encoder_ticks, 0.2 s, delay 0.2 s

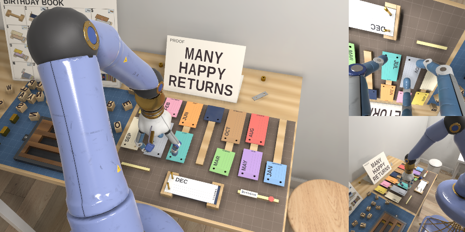R joints -34 37 -24 120 30 29 -84, 443 93 71, 0 0 -100, 31 95 0, 62, tips 0 -54 146, 27 16 147, -27 16 147. Torso joints 579. Base. Camera -57 -171 896, 58 24 -78, 30 -95 -7
1665,2465,1777,3410,2384,2382,1090,62,0,-54,146,27,16,147,-27,16,147,579,0,0,2048

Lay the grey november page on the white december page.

1680,2532,1846,3312,2328,2389,992,63,0,-54,147,27,16,147,-28,16,147,579,0,0,2048
